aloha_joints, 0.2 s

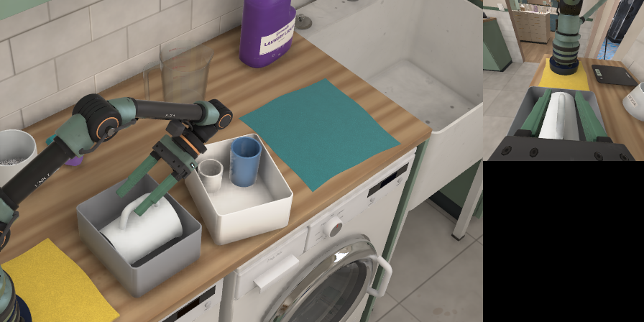R joints 45 59 63 120 0, 236 -239 159, -62 63 -47, 71 70 1, 48. Camera -771 -424 1332, 70 -1 -72, 6 -100 7
[0.792, 1.028, 1.105, 2.094, -0.006, 0.60]

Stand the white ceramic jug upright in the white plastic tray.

[0.794, 1.055, 1.156, 2.025, -0.006, 0.40]
